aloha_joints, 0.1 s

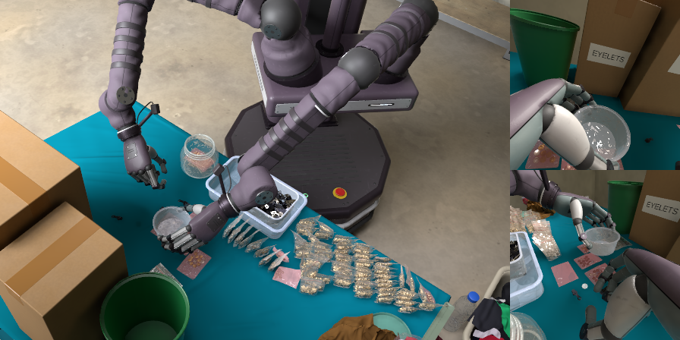R joints -57 -59 -110 111 -24 34 -43, 294 -518 65, 7 54 -84, 99 -11 1, 11, tips 16 23 121, 16 62 123, 6 35 80, -9 32 70, -22 31 63. L joints -43 94 10 63 -44 -15 69, 463 -509 90, -40 -65 -64, -85 52 0, 83, tips 15 7 140, 21 -92 140, 4 -91 141, -12 -87 136, -28 -90 120. Torso joints 268. Camera 1230 -525 1210, -63 17 -76, 16 98 9
[-0.758, 1.633, 0.173, 1.102, -0.760, -0.267, 1.211, 0.73, 0.015, 0.007, 0.140, 0.021, -0.092, 0.140, 0.004, -0.091, 0.141, -0.012, -0.087, 0.136, -0.028, -0.090, 0.120, -1.002, -1.033, -1.916, 1.932, -0.412, 0.586, -0.750, 0.09, 0.016, 0.023, 0.121, 0.016, 0.062, 0.123, 0.006, 0.035, 0.080, -0.009, 0.032, 0.070, -0.022, 0.031, 0.063, 0.268]

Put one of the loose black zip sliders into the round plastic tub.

[-0.735, 1.634, 0.174, 1.087, -0.765, -0.257, 1.214, 0.60, 0.015, -0.003, 0.142, 0.021, -0.085, 0.141, 0.004, -0.087, 0.140, -0.012, -0.088, 0.136, -0.028, -0.089, 0.120, -1.124, -1.047, -1.969, 1.905, -0.479, 0.611, -0.761, 0.10, 0.016, 0.022, 0.121, 0.016, 0.061, 0.123, 0.006, 0.035, 0.080, -0.009, 0.032, 0.070, -0.022, 0.032, 0.063, 0.268]
